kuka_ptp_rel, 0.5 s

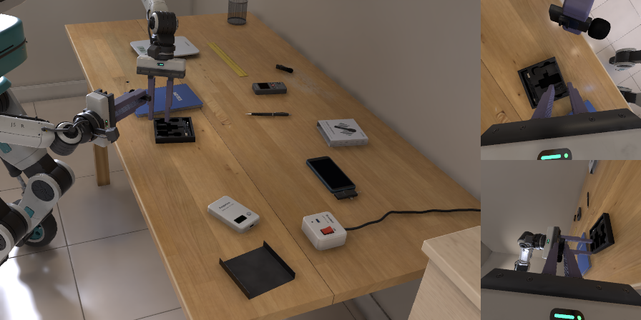R joints 64 44 -92 83 13 39 -36, 546 -20 144, 25 97 0, 0 0 -100, 14. L joints 91 24 -108 75 -75 62 -30, 554 80 38, 4 -25 -97, -97 -24 2, 34. Torso joints 282. Base. Camera 1112 -1184 817, -20 81 -55, 96 28 7

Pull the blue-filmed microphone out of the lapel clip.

R: PTP_REL {A1 -0.07, A2 0.02, A3 0.04, A4 -0.04, A5 0.03, A6 0.08, A7 -0.06}
R: GRIP(0.1)
L: PTP_REL {A1 -17.51, A2 15.85, A3 14.99, A4 3.18, A5 16.60, A6 -10.77, A7 -34.94}
